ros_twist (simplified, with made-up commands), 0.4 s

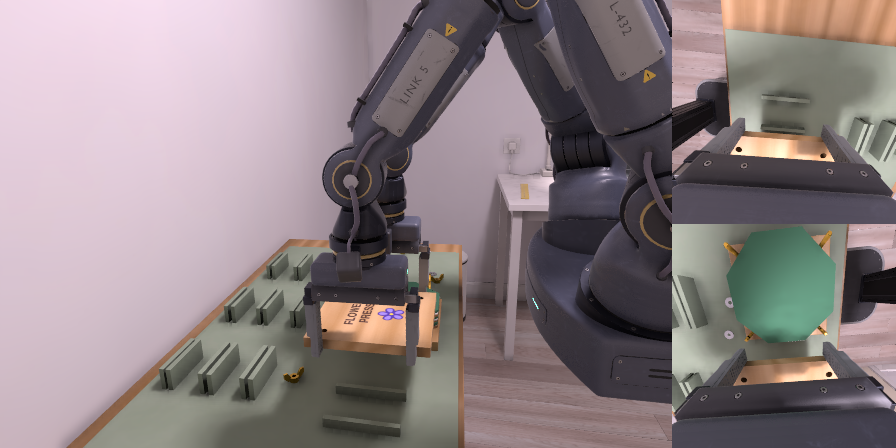R 410 75 931, 1 -1 -100, -100 0 -1, 110. L 410 260 932, -1 1 -100, 100 0 -1, 110. Base. Camera 299 776 1252, 25 -93 -28, -97 -24 -5

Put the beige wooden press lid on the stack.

right_twist: {linear: {x: -0.005, y: -0.283, z: -0.007}, angular: {x: 0.00, y: 0.00, z: 0.00}}
right_gripper: {position: 0.110}
left_twist: {linear: {x: -0.006, y: -0.283, z: -0.006}, angular: {x: 0.00, y: 0.00, z: 0.00}}
left_gripper: {position: 0.110}
cmd_vel: {linear: {x: 0.000, y: 0.000}, angular: {z: 0.000}}
